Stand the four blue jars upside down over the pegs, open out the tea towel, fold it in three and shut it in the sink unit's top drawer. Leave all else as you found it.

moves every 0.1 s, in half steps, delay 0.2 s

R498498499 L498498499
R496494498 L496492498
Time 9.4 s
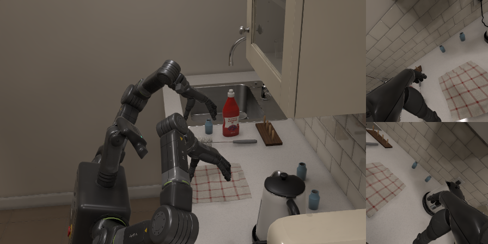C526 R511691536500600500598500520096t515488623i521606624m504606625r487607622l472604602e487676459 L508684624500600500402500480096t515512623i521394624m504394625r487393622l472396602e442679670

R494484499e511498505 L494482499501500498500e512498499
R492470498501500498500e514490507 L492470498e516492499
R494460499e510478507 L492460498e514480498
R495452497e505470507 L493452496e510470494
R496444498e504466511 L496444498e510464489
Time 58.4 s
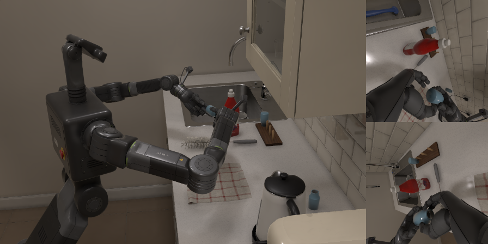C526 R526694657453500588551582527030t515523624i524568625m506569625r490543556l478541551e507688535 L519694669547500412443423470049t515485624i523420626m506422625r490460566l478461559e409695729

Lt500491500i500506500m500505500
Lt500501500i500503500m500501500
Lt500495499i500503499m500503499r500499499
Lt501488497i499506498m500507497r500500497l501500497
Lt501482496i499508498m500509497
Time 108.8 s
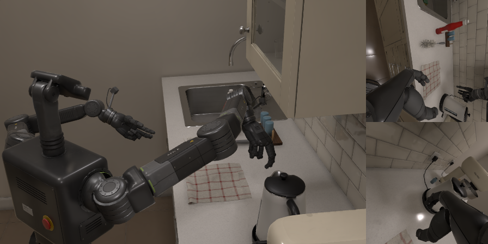C526 R562701571498600495559497419064t515507624i524586626m506586626r490540566l479539559e518651521 L457691621577500436459423450065t515493624i524413626m506414626r490460566l479461560e333688628

R585512433505500494500
R586510432508500493500
R585512431510500494500
R585512431509500496500
R579512428509502496500
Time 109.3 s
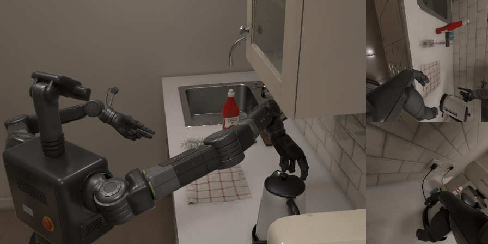C526 R586705554505600495556494417064t515507624i524586626m506586626r490540566l479539559e523655513 L457691621577500436459423450065t515493624i524413626m506414626r490460566l479461560e333688628

R569514418510504498500
R554514406511508501500
R532516397511512505500e517500432 Le500500500
R511516391511514510500
R498514389512516513500
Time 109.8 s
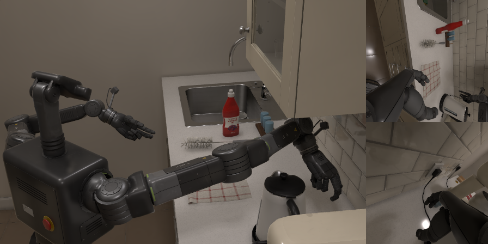C526 R606709534506600504553500415064t515507624i524586626m506586626r490540566l479539559e527660503 L457691621577500436459423450065t515493624i524413626m506414626r490460566l479461560e333688628

R490514392511516514500
R487516393511516514500
R489514398509516513500
R491510417508512511500
R492506444505508507500
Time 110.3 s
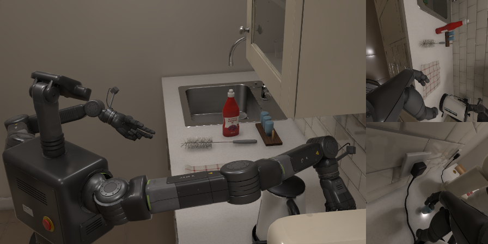C526 R606714505496599514540515409064t515507624i524586626m506586626r490540566l479539559e530660480 L457691621577500436459423450065t515493624i524413626m506414626r490460566l479461560e333688628

R495502470502506505500
R496498489
R496496498500500500500
hold
R498498499
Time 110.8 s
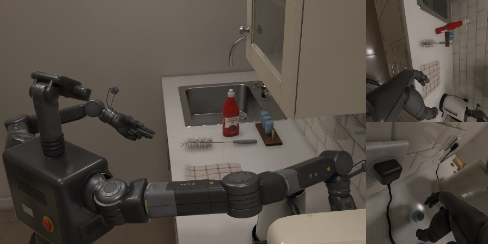C526 R605716491490598519531521407064t515507624i524586626m506586626r490540566l479539559e530662472 L457691621577500436459423450065t515493624i524413626m506414626r490460566l479461560e333688628

hold
hold
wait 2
R496496500
R495494502
hold
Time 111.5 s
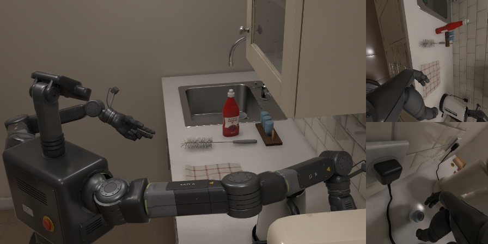C526 R605716491490598519531521407064t515507624i524586626m506586626r490540566l479539559e530662472 L457691621577500436459423450065t515493624i524413626m506414626r490460566l479461560e333688628

R496496503
hold
hold
R497530501t500503500i500498500m500497500e501506503
R497560501t500508500i500493500m500491500
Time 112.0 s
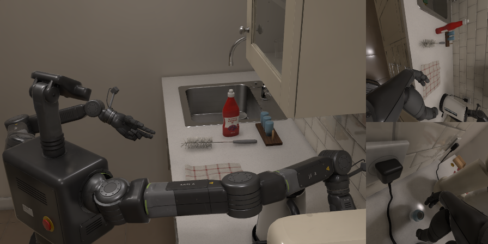C526 R605716492490598519532521407064t515507624i524586626m506586626r490540566l479539559e529662472 L457691621577500436459423450065t515493624i524413626m506414626r490460566l479461560e333688628

R498566499t500512500i500489500m500488500
R498552499t499511500i500489500m500488500
R498528499t499510500i500488500m500487500
Rt500510500i500494500m500494500
Ri500493500m500494500
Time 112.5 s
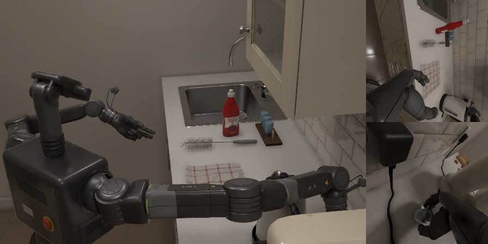C526 R605730492490598519531521407039t515519624i524575626m506573626r490540566l479539559e530666472 L457691621577500436459423450065t515493624i524413626m506414626r490460566l479461560e333688628

Rt500502499i499497499m500497498
Rt501508497i499493498m500493497r500500498l500500498
Rt501515495i498491497m500491496r500500497
Rt501518496i499492498l501500497
Ri499492498r500500497
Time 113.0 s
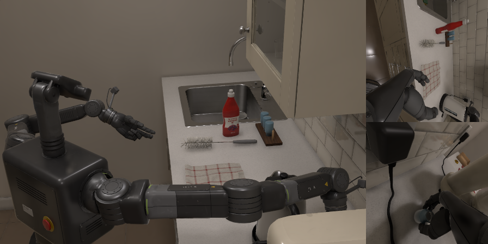C526 R605731492490598519531521407032t515521624i524569625m506568625r490540565l479539558e530667472 L457691621577500436459423450065t515493624i524413626m506414626r490460566l479461560e333688628

Ri499491498m500492497r500500497l501501498
Rl500500498
Rr500500497l500500498
hold
R497492501r500501497l500501498
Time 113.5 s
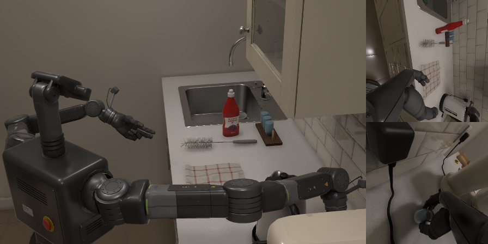C526 R605731492490598519531521407031t515522624i524569625m506568625r490540561l479540555e530667472 L457691621577500436459423450065t515493624i524413626m506414626r490460566l479461560e333688628

R497464501
R497432505
R498418526497496496500r499501498l500501498
R501424552495492493500
R504446581492488489500e501472556
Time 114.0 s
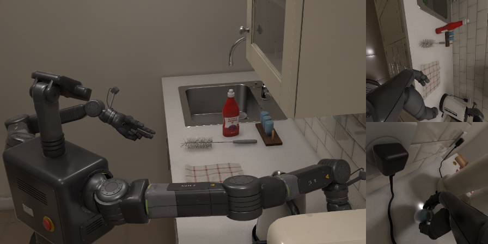C526 R605721493491598519532521407031t515522624i524569625m506568625r490541558l479541553e530665472 L457691621577500436459423450065t515493624i524413626m506414626r490460566l479461560e333688628

R506470599491484487500r500502499
R506482608489484486500
R504484607489484486500
R499482607489484486500
R489480605491486487500
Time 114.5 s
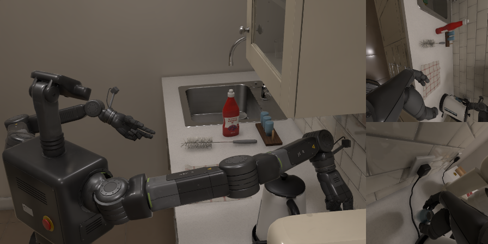C526 R607711517499600510545509411031t515522624i524569625m506568625r490543556l478542551e530659487 L457691621577500436459423450065t515493624i524413626m506414626r490460566l479461560e333688628

R470480599491488491500
R451482592489492495500
R434484581490494497500e485484542
R422484570492498503500e485478530
R414482564491500504500e483480529
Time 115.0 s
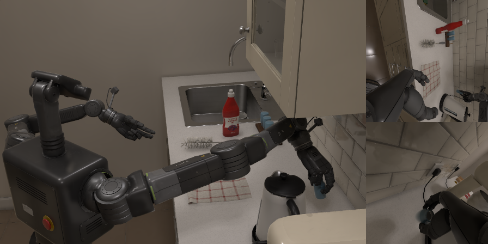C526 R600707543507600501555497417031t515522624i524569625m506568625r490543556l478542551e526659507 L457691621577500436459423450065t515493624i524413626m506414626r490460566l479461560e333688628

R414482564491500504500e480486535
R415486562493500505500e479488541
R415484562495498506500
R414486559498498508500
R413486561502496510500
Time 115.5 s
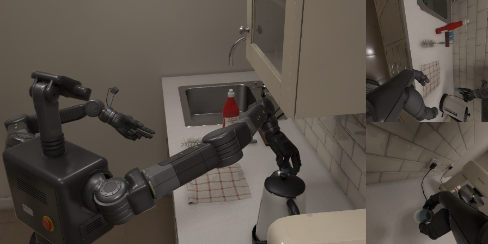C526 R578703561504600493556492417031t515522624i524569625m506568625r490543556l478542551e521654516 L457691621577500436459423450065t515493624i524413626m506414626r490460566l479461560e333688628

R415486558509492513500
R416486554515490514500e487476512
R425488547522488518500e492468494
R433488540528488519500e503476481
R447492529530488520500
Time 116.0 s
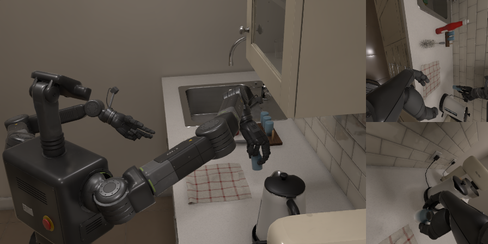C526 R554700578494600500562504421031t515522624i524569625m506568625r490543556l478542551e517650522 L457691621577500436459423450065t515493624i524413626m506414626r490460566l479461560e333688628

R456494525531486518500
R460494522531486518500
R460494522531486518500
R460496522531488518500
R457496523531488518500
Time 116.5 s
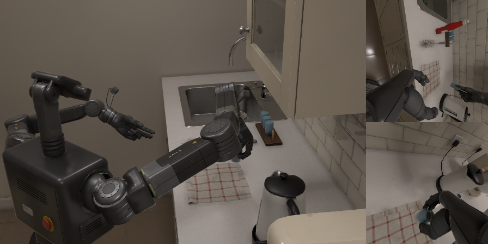C526 R539699587476594525568535435031t515522624i524569625m506568625r490543556l478542551e520647515 L457691621577500436459423450065t515493624i524413626m506414626r490460566l479461560e333688628

R457496523531486518500
R456496525532486516500
R459496524532486516500
R459496524531486518500
R458496526531488518500
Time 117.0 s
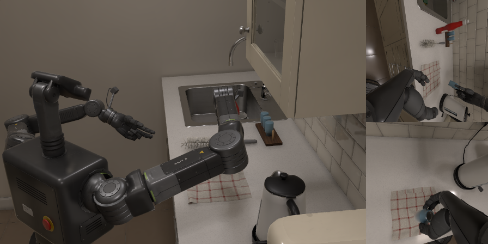C526 R527698595458578547567561457031t515522624i524569625m506568625r490543556l478542551e525652506 L457691621577500436459423450065t515493624i524413626m506414626r490460566l479461560e333688628

R456496525531488518500
R456498525531486518500
R456498525532486516500 L502498501
R458498526532488516500 L517502515
R458496526531488518500 L536504532
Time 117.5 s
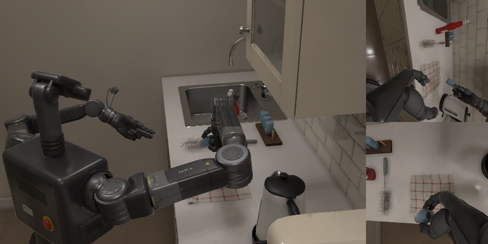C526 R515696603440554559558580486031t515522624i524569625m506568625r490543556l478542551e528660500 L457691621577500436459423450065t515493624i524413626m506414626r490460566l479461560e333688628

R457498527531486518500 L549506545
R457500527532486516500e503534495 L550506548
R457500527532486516500 L541504539
R455496527531488518500 L528502525
R452496527531488518500 L513500514
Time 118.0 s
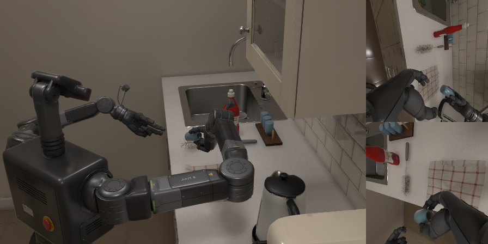C526 R503695611426525563545588517031t515522624i524569625m506568625r490543556l478542551e529669498 L467693632577500436459423451065t515493624i524413626m506414626r490460566l479461560e344692631

R454498528530486515500 L504500505
R454500528530486515500
R457498527529488517500
R467498521524490514500t500516496i499491498m500492498
R478498513516494508500
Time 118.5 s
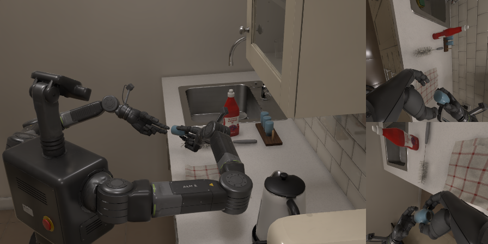C526 R490694619417496555527584547031t515522624i524569625m506568625r490543556l478542551e528682501 L470694635577500436459423450065t515493624i524413626m506414626r490460566l479461560e349693632

R487498507509498505500 L499496497
hold
R499498497502500501500
R499498497
hold
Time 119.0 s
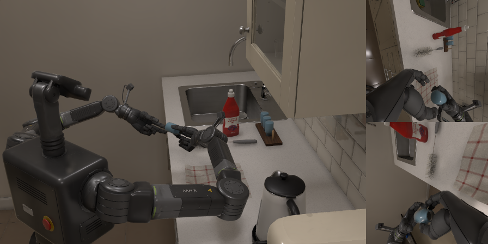C526 R486694622415485551520580556031t514523624i524569625m506568626r490543556l478542551e526691505 L470694635577500436459423450065t515493624i524413626m506414626r490460566l479461560e349692632

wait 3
R500498496
R501498494t502516497m499491497
hold
R499498497
hold
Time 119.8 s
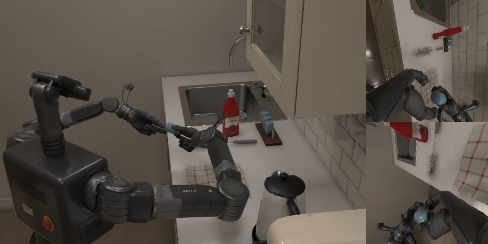C526 R486694622415485551520580556031t514523624i524569625m506568626r490543556l478542551e526691504 L470694635577500436459423450065t515493624i524413626m506414626r490460566l479461560e349692632

hold
B501503495
B503509487
B505516477
B507521467
B509527458
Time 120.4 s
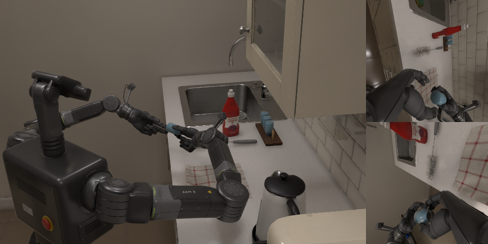C526 R487694621416484553520580556031t514523624i524569625m506568626r490543556l478542551e524691504 L472694634576500435458423451065t515493624i524413626m506414626r490460566l479461560e350692634

B511533450
B512537443
B514541437
B516545430
B517548426
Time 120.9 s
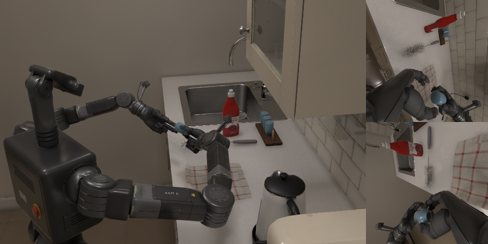C526 R495694621426485566530580552031t514523624i524569625m506568626r490543556l478542551e513691498 L483694636564500423451423459065t515493624i524413626m506414626r490460566l479461560e362693655

Rt503516496 B518549424
B519552420
B519552419
B519551420
B519551421
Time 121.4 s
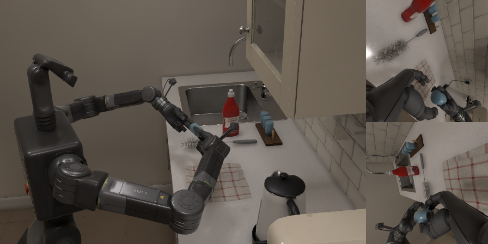C526 R509694615448485584543580541031t515523624i524569625m506568626r490543556l478542551e491691493 L501694634540500408441423474065t515493624i524413626m506414626r490460566l479461560e391693686

B518550423
B517547427
B515543433
B514539439
B512536445
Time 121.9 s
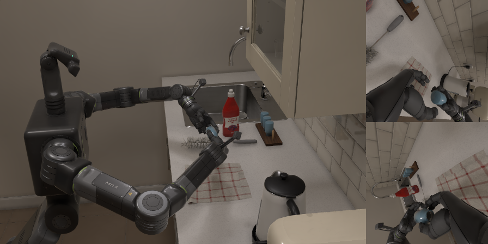C526 R521694606475485596553580527031t516523624i524569625m506568626r490543556l478542551e468691494 L519694626511500401436423493065t515493624i524413626m506414626r490460566l479461560e429693708

Rt500516496 B510530453
B508525461
B506519471
B504514479
B502507489
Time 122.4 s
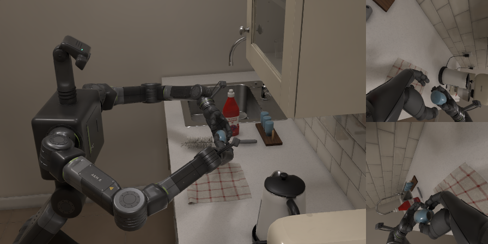C526 R527694598494485599557580516031t515523624i524569625m506568626r490543556l478542551e453691498 L529694618492500400436423505065t515493624i524413626m506414626r490460566l479461560e457692716

hold
hold
L494498472t500497500i500502500m500503500
L492498449t500491500i500508500m500509500
L492498444500498500500t500488500i500511500m500512500
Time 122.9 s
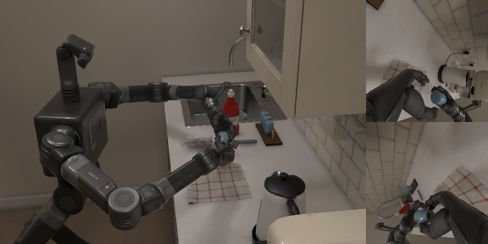C526 R528694596498485599558580514031t515523624i524569625m506568626r490543556l478542551e450691499 L531694616488500401436423508065t515493624i524413626m506414626r490460566l479461560e463692717

L493498456t499488500i500511500m500513500
L492498476t499490500i500512500m500513500
Lt500491500m500506500
Lt500503500i500506500m500505500
Lt500498499i499502499m500503498
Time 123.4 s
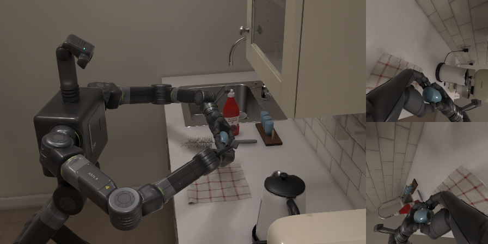C526 R528694596498485599558580514031t515523624i524569625m506568626r490543556l478542551e450691499 L529694605488500401436423507036t515480625i524427626m506430626r490460566l479461560e467693712

Lt501491498i499504499m500506498r500500498l500500498
Lt501482496i499506498m500507497r500500497l501500497
L498498499t501482496i499507498
Lt501482496i499508498m499509497r500500497l501499497
Lr500500497
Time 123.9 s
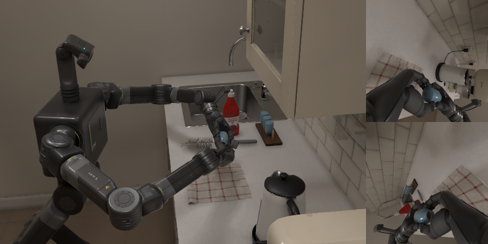C526 R528694596498485599558580514031t515523624i524569625m506568626r490543556l478542551e450691499 L529694605488500401436423507031t515479624i524432625m507434625r490460564l479461558e467693712

Ll500500498
Lr500500497l500500498
hold
Lr500499497l500499498 B500501498
B500504489
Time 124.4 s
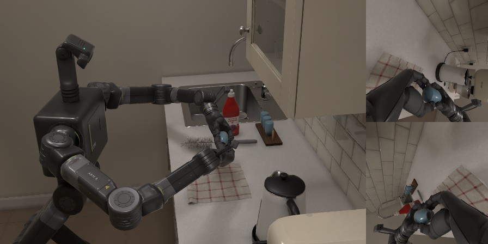C526 R528694596498485599558580514031t515523624i524569625m506568626r490543556l478542551e450691499 L529694605489500401436423507030t515478624i524432625m506434625r491460560l479460554e467693712

B501511474
Lr499499498l500499498 B502517457
B503522444
B503524439
B502524441
